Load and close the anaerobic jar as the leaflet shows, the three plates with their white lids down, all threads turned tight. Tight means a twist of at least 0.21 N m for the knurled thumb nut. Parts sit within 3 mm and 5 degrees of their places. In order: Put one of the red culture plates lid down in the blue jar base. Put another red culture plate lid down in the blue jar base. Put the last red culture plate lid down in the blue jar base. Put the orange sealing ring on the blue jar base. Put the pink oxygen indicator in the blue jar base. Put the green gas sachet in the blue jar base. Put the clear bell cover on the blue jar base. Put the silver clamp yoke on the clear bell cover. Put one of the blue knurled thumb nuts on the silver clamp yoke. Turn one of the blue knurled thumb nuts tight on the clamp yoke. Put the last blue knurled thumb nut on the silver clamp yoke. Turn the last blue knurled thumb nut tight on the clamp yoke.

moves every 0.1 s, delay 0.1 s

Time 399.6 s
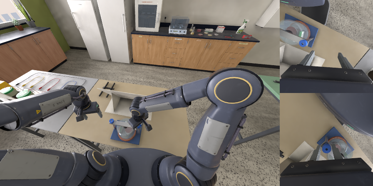C548 R497648309500600500431500428038e556540290 L427635318500600501401500486080e421534252 E501548

R500500499500445500500
R500499499500446500500e511511515
R501499499500445500500
R501500499500445501500
R500500499500446501500
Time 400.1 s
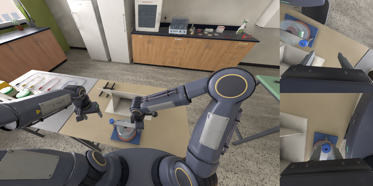C548 R497648309500600500521500402038e561545297 L427635318500600501401500486080e421534252 E501548

R500500499500446500500
R501499499500446500500
R501500499500447500500
R501500499500465500500
hold
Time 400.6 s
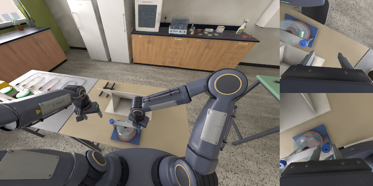C548 R497648309500600500592500461038e566551304 L427635318500600501401500486080e421534251 E501548

hold
R500499499500500500476
hold
hold
hold
hold
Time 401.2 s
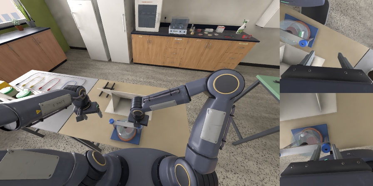C548 R497648309500600500597500474032e566552305 L427635318500600501401500486080e421534251 E501548

hold
hold
hold
R501500498500509500500
R501501498500527500500
R501503498500542500500
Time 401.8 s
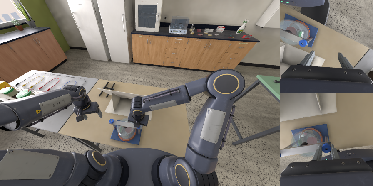C548 R497648309500600500595500470027e566552304 L427635318500600501401500486080e421534251 E501548

R501503498500548500500
R501503498500549500500
R501503499500550500500
R501503499500549499500
R501502499500549499500
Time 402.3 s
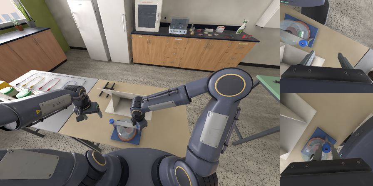C548 R497648309499600500545500411027e562546298 L427635318500600501401500486080e420534252 E501548

R501502499500549499500
R501503499500549499500
R501503499500549499500
R501502499500549499500
R501502499500548499500
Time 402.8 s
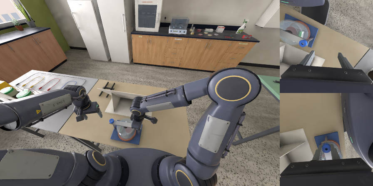C548 R497648309499600500460500408027e557541292 L427635318500600501401500486080e420535252 E501548

R501502499500549499500
R501503499500550499500
R501503499499550499500
R501502499499550499500
R501502499500549499500
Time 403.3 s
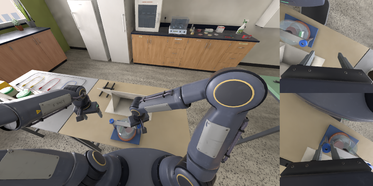C548 R497648309499600500404499471027e552538287 L427635318500600501401500486080e420535252 E501548

R501503499500549499500
R501503499500549499500
R501502499500549499500
R501502499500542499500
R501502499500534499500
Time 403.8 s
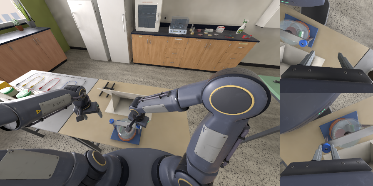C548 R497648309499600500415499553027e547536281 L427635318500600501401500486080e420535252 E501548

R501503499500528499500
R501503499500525499500
R501503499500518499500
hold
hold
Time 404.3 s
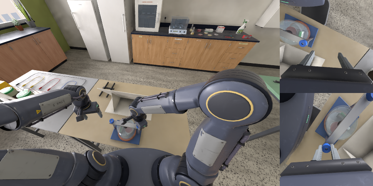C548 R497648309499600500449499586027e544535278 L427635318500600501401500486080e420535252 E501548

R501500499500500500500
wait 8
R501499499500500500511
hold
hold
hold
hold
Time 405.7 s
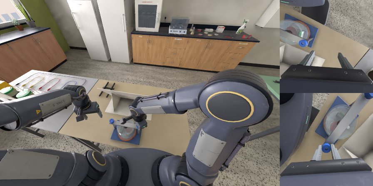C548 R497648309500600500450500587036e544535278 L427635318500600501401500486080e421534252 E501548

hold
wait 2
R501494499500501500500
R502486498500502500520
R504471494504501502500
R506459488509500504540
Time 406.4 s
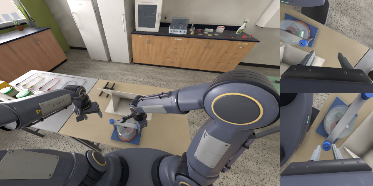C548 R498644309500600500452499588038e546534276 L427635318500600501401500486080e421534252 E501548

R512455477516500506540
R517459470522500509526
R518469470522500510500
R515476475519500508500
R508487486511500504500
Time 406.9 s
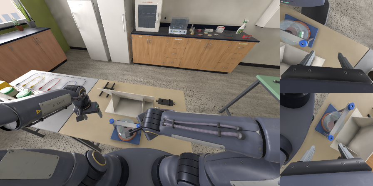C548 R504624297486594532454465582079e573533252 L427635318500600501401500486080e420535252 E501548

R503494494505500502500
hold
hold
hold
hold
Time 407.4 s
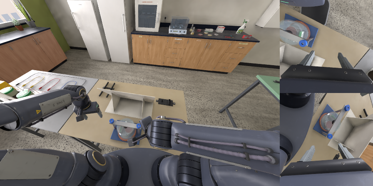C548 R505622294483591539455458579079e582536248 L427635318500600501401500486080e420534252 E501548

hold
hold
hold
hold
hold
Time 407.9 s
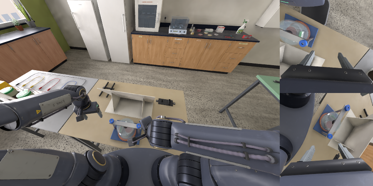C548 R505622294483591538455458579079e582536248 L427635318500600501401500486080e420534252 E501548

hold
hold
hold
hold
hold
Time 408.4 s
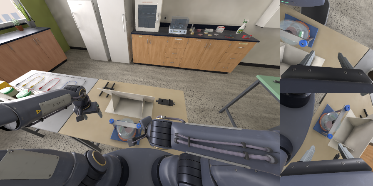C548 R505622294483591538455458579079e582536248 L427635318500600501401500486080e420534252 E501548

done
